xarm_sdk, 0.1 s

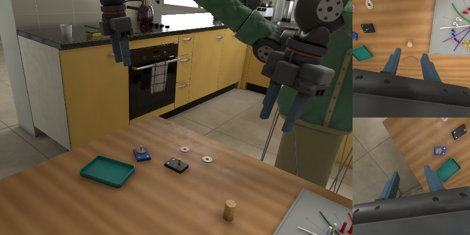R 716 -510 246, -8 12 -99, 41 91 8, 53. L 792 -31 230, 9 -13 -99, 37 92 -8, 44. Camera 1317 59 455, -77 -47 -43, -55 83 6
right.set_servo_cartesian([716.4, -510.0, 245.9, 175.5, -7.1, 156.5])
right.set_gripper_position(411)
left.set_servo_cartesian([792.0, -31.1, 230.0, -175.1, 7.6, 158.7])
left.set_gripper_position(336)

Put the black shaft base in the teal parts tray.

right.set_servo_cartesian([724.4, -477.2, 224.8, 173.8, -10.1, 147.8])
left.set_servo_cartesian([781.5, -50.2, 217.2, -173.7, 11.4, 151.0])
